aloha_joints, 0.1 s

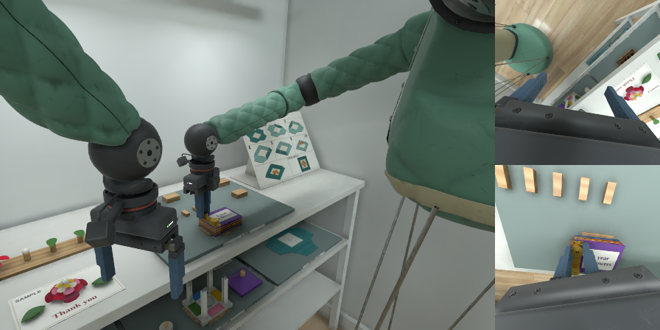R joints 70 24 -100 106 67 -78 -105, 623 54 61, 0 -1 -100, 19 -98 1, 20. L joints -52 125 6 139 60 -41 13, 432 374 136, 0 0 -100, 93 36 0, 110. Torso joints 870. Base. Camera 93 570 442, 56 -77 -31, -80 -60 3
[-0.908, 2.189, 0.103, 2.428, 1.049, -0.720, 0.235, 1.00, 1.226, 0.419, -1.748, 1.851, 1.168, -1.369, -1.831, 0.18, 0.870, 0.000, 0.000, 0.000]

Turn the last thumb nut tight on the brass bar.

[-0.908, 2.189, 0.102, 2.428, 1.049, -0.720, 0.235, 1.00, 1.210, 0.423, -1.730, 1.852, 1.160, -1.384, -1.707, 0.09, 0.870, 0.000, 0.000, 0.000]
